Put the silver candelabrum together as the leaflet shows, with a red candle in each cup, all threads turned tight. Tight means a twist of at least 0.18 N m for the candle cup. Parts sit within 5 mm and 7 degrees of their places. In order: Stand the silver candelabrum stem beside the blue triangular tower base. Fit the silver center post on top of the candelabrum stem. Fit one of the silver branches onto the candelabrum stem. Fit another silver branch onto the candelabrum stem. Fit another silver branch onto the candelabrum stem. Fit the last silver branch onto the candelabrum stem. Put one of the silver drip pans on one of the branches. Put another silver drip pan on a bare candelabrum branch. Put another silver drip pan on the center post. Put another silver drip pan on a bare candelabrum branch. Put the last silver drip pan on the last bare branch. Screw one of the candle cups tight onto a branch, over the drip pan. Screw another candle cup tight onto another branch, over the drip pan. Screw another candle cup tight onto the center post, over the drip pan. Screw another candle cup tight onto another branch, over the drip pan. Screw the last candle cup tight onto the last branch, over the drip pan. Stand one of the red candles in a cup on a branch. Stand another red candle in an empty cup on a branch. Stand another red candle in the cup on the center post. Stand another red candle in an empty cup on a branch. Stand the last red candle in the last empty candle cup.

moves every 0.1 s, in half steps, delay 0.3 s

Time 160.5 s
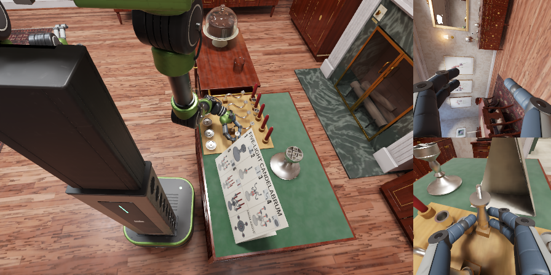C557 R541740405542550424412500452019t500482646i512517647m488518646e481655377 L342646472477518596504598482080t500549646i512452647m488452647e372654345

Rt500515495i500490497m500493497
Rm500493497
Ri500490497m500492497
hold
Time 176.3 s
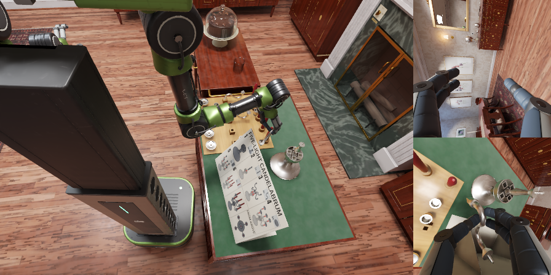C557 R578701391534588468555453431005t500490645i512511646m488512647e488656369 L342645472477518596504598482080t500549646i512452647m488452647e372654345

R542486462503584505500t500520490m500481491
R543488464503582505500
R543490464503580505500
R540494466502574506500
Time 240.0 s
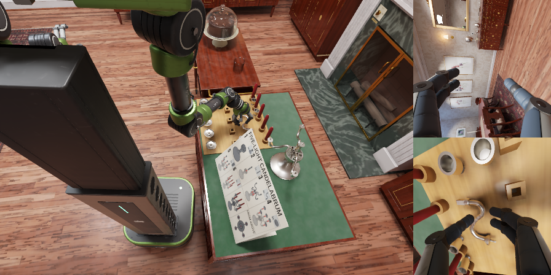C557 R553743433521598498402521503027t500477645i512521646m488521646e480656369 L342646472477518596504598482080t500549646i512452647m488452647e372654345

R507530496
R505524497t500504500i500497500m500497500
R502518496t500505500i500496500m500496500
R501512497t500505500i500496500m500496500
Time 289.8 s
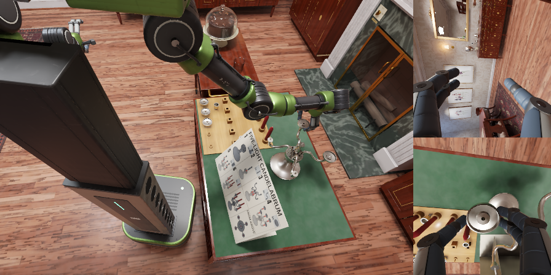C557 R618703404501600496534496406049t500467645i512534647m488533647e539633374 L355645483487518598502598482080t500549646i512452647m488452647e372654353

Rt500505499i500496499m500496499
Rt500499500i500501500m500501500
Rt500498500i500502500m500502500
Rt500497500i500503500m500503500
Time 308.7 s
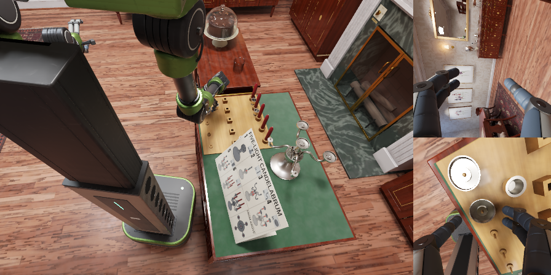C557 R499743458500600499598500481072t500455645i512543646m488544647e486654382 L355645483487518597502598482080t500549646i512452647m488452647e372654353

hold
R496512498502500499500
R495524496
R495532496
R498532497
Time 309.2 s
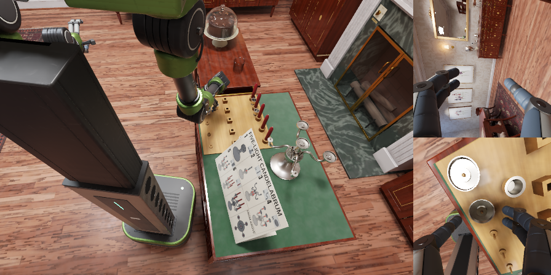C557 R499743459500600499598500481072t500455645i512543646m488544647e487654382 L355645483487518597502598482080t500549646i512452647m488452647e372654353

R499528498
R499524498t500505500i500495500m500496500
R500518500m500495500
R499512498t500506500i500495500m500495500
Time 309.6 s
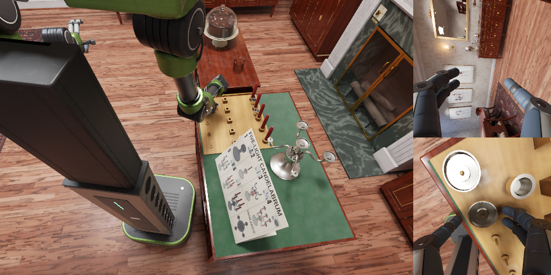C557 R499749458500600500598500482072t500455645i512543646m488544647e487653384 L355646483487518597502598482080t500549646i512452647m488452647e372654353

Rt500505500i500495500m500495500
Rt500505500i500495500m500495500
Rt500505500i500495500m500495500
Rt500505500i500495500m500495500
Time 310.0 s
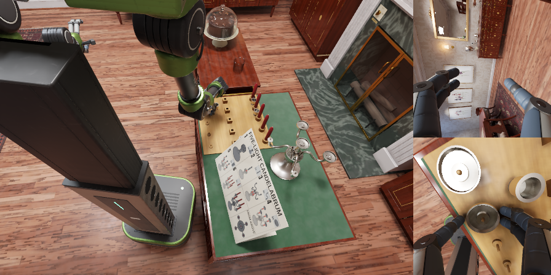C557 R499751458500600500598500481060t500461645i512538646m488538647e488653385 L355646483487518597502598482080t500549646i512452647m488452647e372654353

Rt500504500i500500501m500495500
Ri500498500m500497500
Rt500511498i500491499m500492499
Rt500518496i500485497m500486497
Rt500519495i500484497m500484497
Rt500520495i500483496m500483496
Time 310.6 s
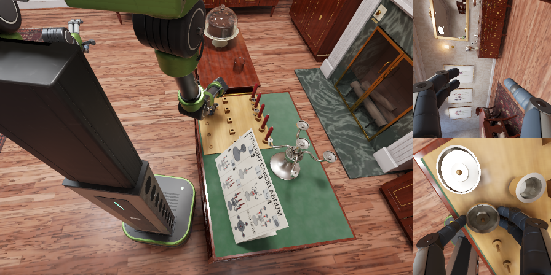C557 R499751458500600500598500481052t500466645i512535647m488534647e488653385 L355646483487518597502598482080t500549646i512452647m488452647e372654353

hold
hold
R501480497504500499500
R501458497509498496500
R502432496517498493500
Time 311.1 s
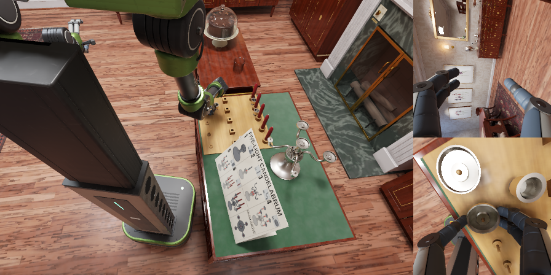C557 R499751458500600500598500481049t500468645i512534646m488533647e488653385 L355645483487518597502598482080t500549646i512452647m488452647e372654353

R507414493522496490500
R531402484526488485500
R557396477527478479500
R578396472523470477500
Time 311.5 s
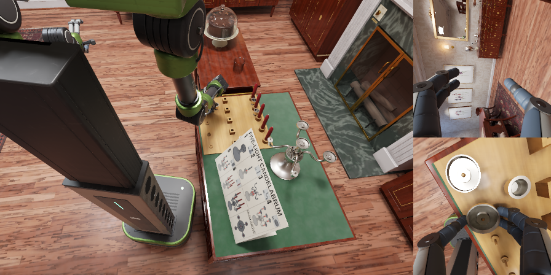C557 R499742458503600508598498482049t500468645i512534646m488533647e484655376 L355646483487518598502598482080t500549646i512452647m488452647e372654353

R588398470518468476500
R595400470511466473500
R599402468509466470500
R599408461508466466500
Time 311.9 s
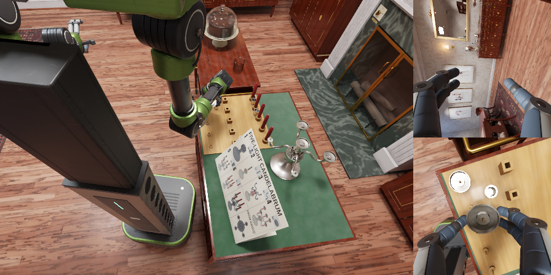C557 R510725455512597523599489496049t500468645i512534646m488533647e481656366 L355645483487518598502598482080t500549646i512452647m488452647e372654353

R599412451509466460500
R599420439509466456500
R599428429507466452500
R597440418501466451500
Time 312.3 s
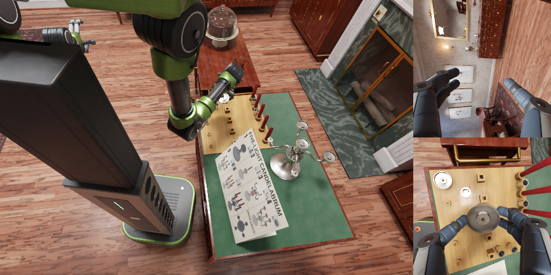C557 R527710450524592532595471513049t500468645i512534646m488533647e480656364 L355646483487518598502598482080t500549646i512452647m488452647e372654353

R596448410494468451500
R592458400484470455500
R589466395478472460500
R585474390471472464500
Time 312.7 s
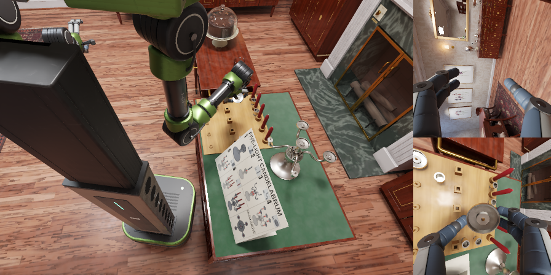C557 R544699438540582541579447529049t500468645i512534646m488533647e475656359 L355645483487518598502598482080t500549646i512452647m488452647e372654353

R585478386467474469500
R581484384465474473500
R579488380463476477500
R576492380459476482500
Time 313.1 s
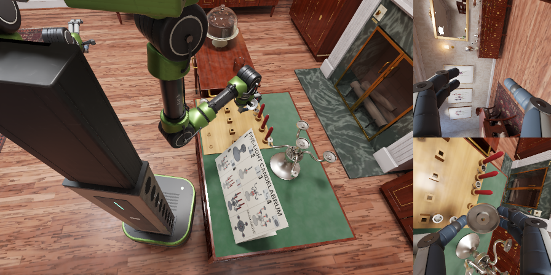C557 R558694420550578538561437549049t500468645i512534646m488533647e472656358 L355646483487518598502598482080t500549646i512452647m488452647e372654353

R575496378456476488500
R575496378455474497500
R577498377453474505500
R577496377455472511500
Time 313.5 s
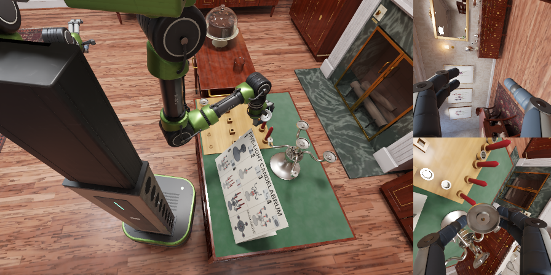C557 R571692401554579529545444569049t500468645i512534646m488533647e473656360 L355645483487518598502598482080t500549646i512452647m488452647e372654354

R575498375457472512500
R575498375461470514500
R573498375462468516500
R572498373467468519500
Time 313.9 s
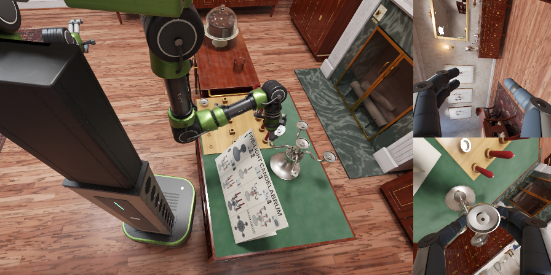C557 R584692381547587517534464587049t500468645i512534646m488533647e483656364 L355645483487518598502598482080t500549646i512452647m488452647e372654354

R570500374469466523500
R568502378474466527500
R562504387478468532500
R550506402486472536500
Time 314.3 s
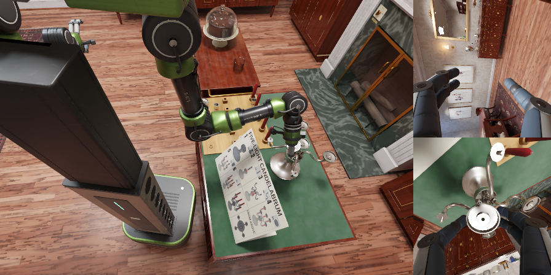C557 R595692361535593508519484597049t500468645i512534646m488533647e495655364 L355645483487518598502598482080t500549646i512452647m488452647e372654354

R537508418491476540500
R517512446496484537500
R499516469497490528500
R491512487499496517500
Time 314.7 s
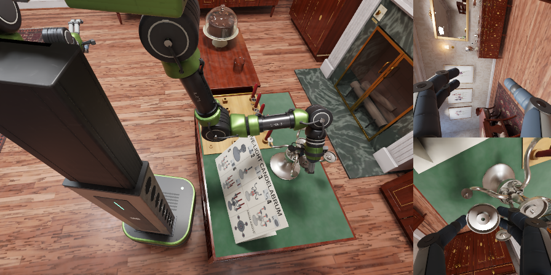C557 R604694344515599504505495600049t500468645i512534646m488533647e511650362 L355645483487518598502598482080t500549646i512452647m488452647e372654354

hold
R494500499499500503500
hold
hold
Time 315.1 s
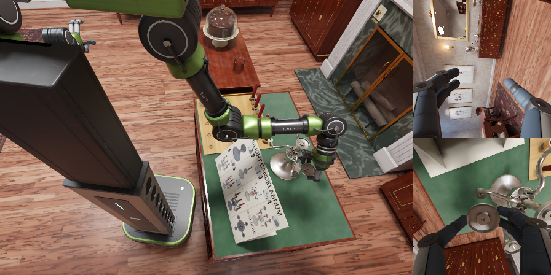C557 R604696340502600503501497600049t500468645i512534646m488533647e517648360 L355645483487518598502598482080t500549646i512452647m488452647e372654354

hold
R487502499
R474508498
R463512498501500502500
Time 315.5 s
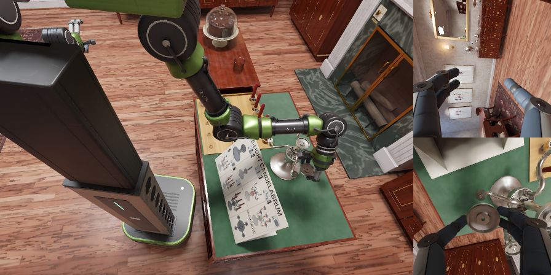C557 R604696340502600503501497600049t500468645i512534646m488533647e517648360 L355645483487518598502598482080t500549646i512452647m488452647e372654354

R458514499
R464512500
R471514500
R483512499
